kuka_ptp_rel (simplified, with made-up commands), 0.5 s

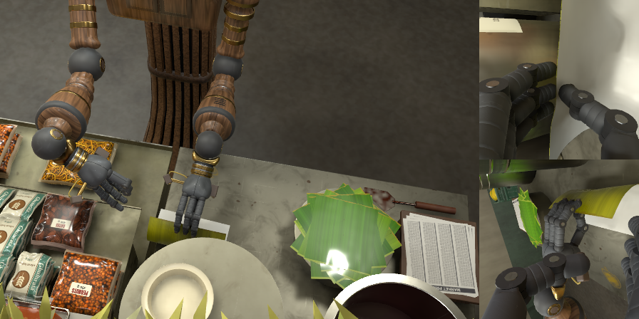R joints 45 -11 70 46 -92 118, 695 56 1198, 14 83 -54, -9 -53 -84, 39, tips 0 17 124, 23 74 147, 0 74 147, -23 74 147. L joints 11 -4 97 4 -43 -8, 714 191 1072, 90 -9 -42, -42 4 -91, 0, tips 0 9 144, 23 -11 147, 0 -8 146, -23 -11 147. Torso joints 925. Camera 1224 320 2410, -49 -1 -87, -15 99 7

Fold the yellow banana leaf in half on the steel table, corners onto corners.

R: GRIP(39.7)
L: PTP_REL {A1 -7.64, A2 0.91, A3 -5.56, A4 11.95, A5 25.05, A6 -11.05}
